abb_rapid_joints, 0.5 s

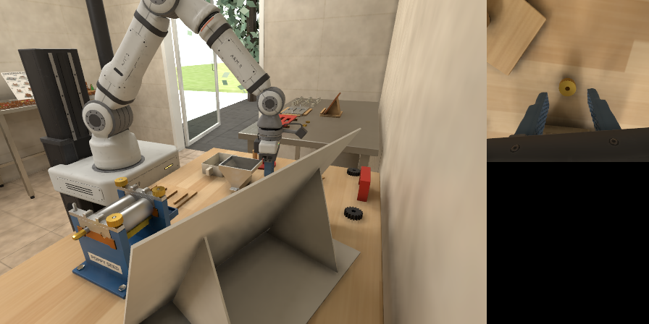R joints -12 33 107 0 40 1, 565 106 900, -1 0 -100, 19 -98 0, 48. Torso joints 498. Base. Camera 786 -554 1245, -39 83 -39, 91 41 -2
MoveAbsJ [-12.0,33.1,106.9,-0.3,40.4,1.0], vmax, fine, tool0;
g_MoveTo 47.6;
Set_torso [497.7];
Set_base [0.0,0.0,0.0];

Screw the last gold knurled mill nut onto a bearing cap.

MoveAbsJ [-11.9,34.5,106.6,-0.2,39.2,1.1], vmax, fine, tool0;
